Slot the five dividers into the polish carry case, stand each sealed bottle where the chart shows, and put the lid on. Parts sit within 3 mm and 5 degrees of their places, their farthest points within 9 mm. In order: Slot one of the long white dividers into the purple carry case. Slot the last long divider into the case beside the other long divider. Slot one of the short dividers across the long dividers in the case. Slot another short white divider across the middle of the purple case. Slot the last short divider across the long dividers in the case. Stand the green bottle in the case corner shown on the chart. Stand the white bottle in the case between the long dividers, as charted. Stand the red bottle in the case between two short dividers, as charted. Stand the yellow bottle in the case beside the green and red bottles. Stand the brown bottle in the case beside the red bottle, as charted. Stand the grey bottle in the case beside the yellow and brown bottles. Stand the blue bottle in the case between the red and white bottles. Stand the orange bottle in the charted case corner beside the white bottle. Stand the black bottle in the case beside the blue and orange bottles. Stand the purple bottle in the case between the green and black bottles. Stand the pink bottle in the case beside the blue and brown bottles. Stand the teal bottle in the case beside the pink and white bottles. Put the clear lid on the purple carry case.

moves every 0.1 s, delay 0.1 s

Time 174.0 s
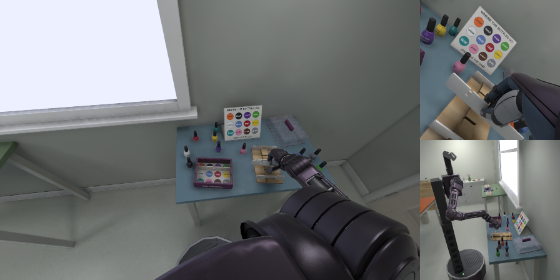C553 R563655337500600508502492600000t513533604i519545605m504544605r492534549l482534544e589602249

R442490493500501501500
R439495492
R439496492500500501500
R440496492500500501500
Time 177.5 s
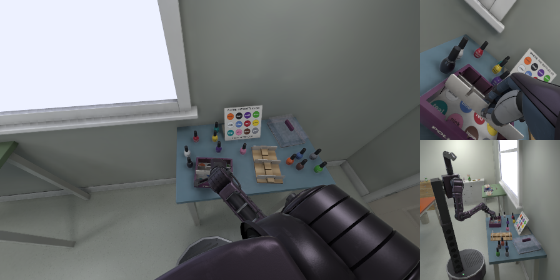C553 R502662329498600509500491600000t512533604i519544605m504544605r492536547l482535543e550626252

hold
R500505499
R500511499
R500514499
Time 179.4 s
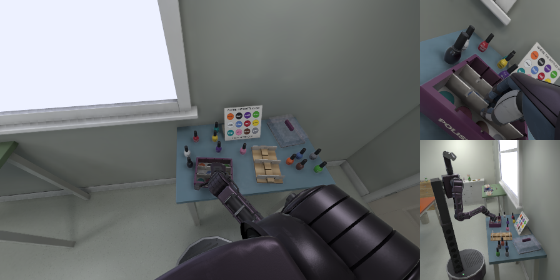C553 R503671329499600509500491600001t513532604i519546605m506545605r492536547l482535543e549626251

Rt500494500i500506500r500499505l500499503
Rt500497500i501503500m500504500r500499504
R498500499l501499504
R498496499i501501500r500498503l500500503
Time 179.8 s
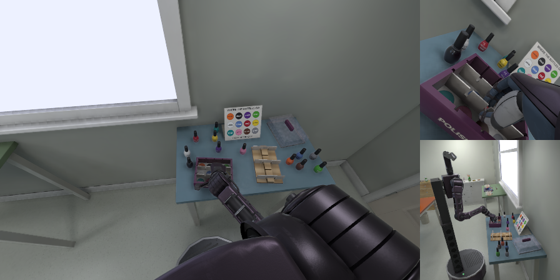C553 R503671329499600509500491600013t513526604i519551605m506552605r492535550l482534545e549626251

R499490500
R501480500t500499500i500501500r500499503
R504471500r500501503l501499502e509498505
R516469500
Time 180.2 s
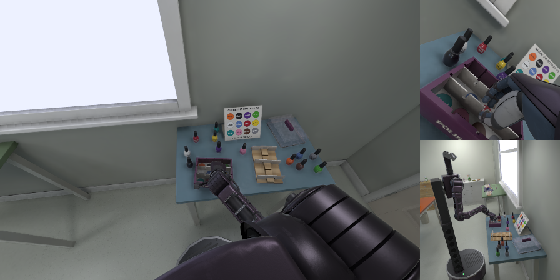C553 R503667329499600509500491600014t513526604i520553605m506553605r492533554l482534548e549626251

R532472499
R547479499
R555487498500501499500
R558493498
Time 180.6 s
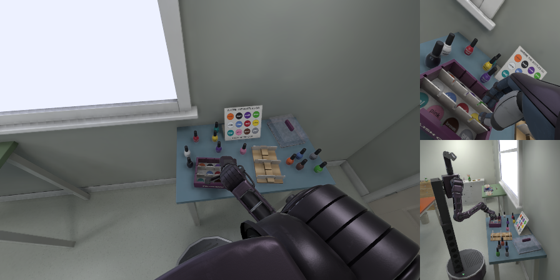C553 R515656328499600509500491600015t513525604i520553605m506553605r492534556l482533550e561623251

R557495498
R557496499
R558496499500501499500
R558499499
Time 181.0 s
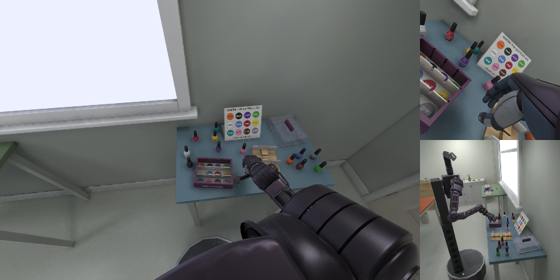C553 R539653328499600509501491600015t513525604i520553605m506553605r492534556l482533550e579612246

R556504499e530466491
R546512499500501499500
R533521499
R519524499
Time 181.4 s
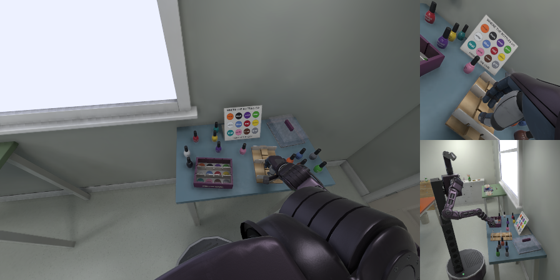C553 R561655328500600509502491600015t513525604i520553605m506553605r492534556l482533550e591599242

R508521499
R502513500
R499506500
hold
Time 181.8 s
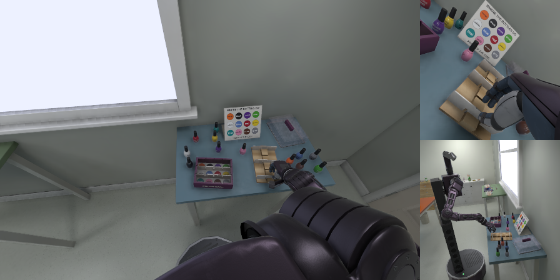C553 R567663327500600509502491600015t513525604i520553605m506553605r492534556l482533550e590600241

hold
hold
hold
R499506502
R500513503499499500500
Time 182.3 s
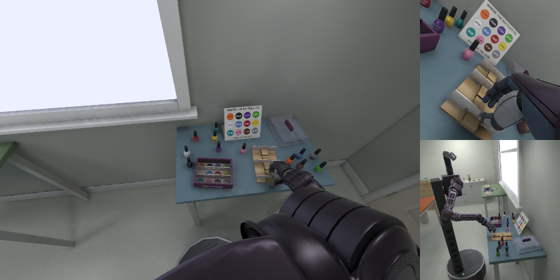C553 R567664327500600509502491600015t513525604i520553605m506553605r492534556l482533550e590600241

R500516502
R499514501
R498508500
R498503500
